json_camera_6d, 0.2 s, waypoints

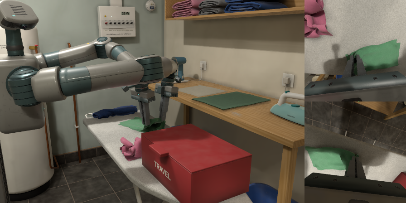R 51 82 1362, -13 98 15, 59 20 -78, 3. L -30 101 1329, 11 94 33, -65 -18 74, 11. Base. Camera 1369, -2 -97 -25
{"right": {"position": [0.051, 0.082, 1.362], "rotation": [0.798, 0.016, 0.602, 0.588, 0.197, -0.784], "gripper": 0.003}, "left": {"position": [-0.030, 0.101, 1.329], "rotation": [-0.753, 0.296, -0.587, -0.648, -0.182, 0.740], "gripper": 0.011}, "base": [0.000, 0.000, 0.000]}

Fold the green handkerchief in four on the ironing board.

{"right": {"position": [0.051, 0.083, 1.363], "rotation": [0.798, 0.016, 0.603, 0.588, 0.197, -0.784], "gripper": 0.004}, "left": {"position": [-0.028, 0.101, 1.330], "rotation": [-0.753, 0.295, -0.587, -0.648, -0.183, 0.739], "gripper": 0.009}, "base": [0.000, 0.000, 0.000]}
